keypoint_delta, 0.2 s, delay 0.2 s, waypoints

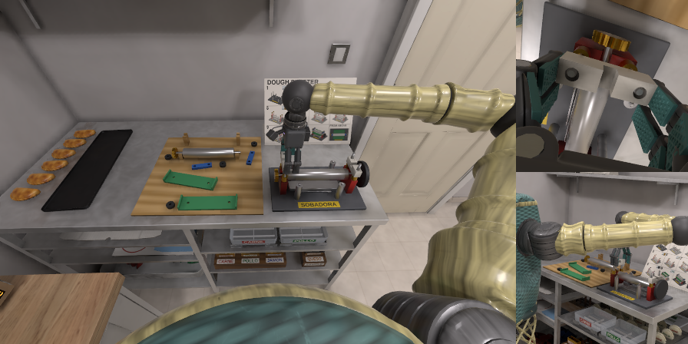R 108 487 535, 0 100 1, -2 -1 100, 83. Base. Head -19 45. Camera 1498, 0 71 70, 100 0 0

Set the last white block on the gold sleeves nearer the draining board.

R500509501500500507501502490 B500500500
